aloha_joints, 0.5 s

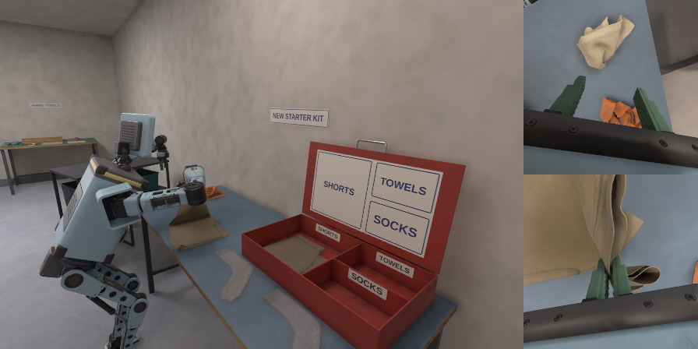R joints 128 33 -86 109 95 -83 76, 491 -77 976, 13 20 -97, -2 98 20, 8. L joints 145 68 -86 99 104 -115 -1, 455 417 1093, 1 0 -100, 58 82 0, 70. Torso joints 366. Base. Camera -94 -1556 1561, 58 78 -26, 80 -59 1
[2.527, 1.184, -1.493, 1.721, 1.819, -2.001, -0.017, 0.63, 2.240, 0.575, -1.500, 1.899, 1.651, -1.446, 1.335, 0.07, 0.366, 0.000, 0.000, 0.000]

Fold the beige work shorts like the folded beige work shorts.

[2.527, 1.184, -1.494, 1.721, 1.819, -2.001, -0.017, 0.63, 2.209, 0.819, -1.461, 1.968, 1.724, -1.386, 1.171, 0.07, 0.366, 0.000, 0.000, 0.000]
